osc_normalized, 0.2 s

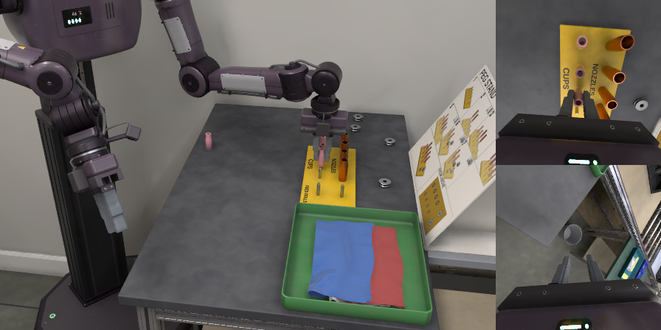R 574 -193 1003, 53 0 -85, 85 0 53, 31. L 475 416 882, 0 0 -100, 75 66 0, 17. Base. Camera 1357 -510 1604, -68 53 -51, 62 79 -1

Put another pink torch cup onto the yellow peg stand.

[0.000, 0.000, 0.000, 0.000, 0.000, 0.000, 0.43, 0.001, 0.003, -0.030, 0.000, 0.000, 0.000, 0.76, 0.000, 0.000, 0.000]
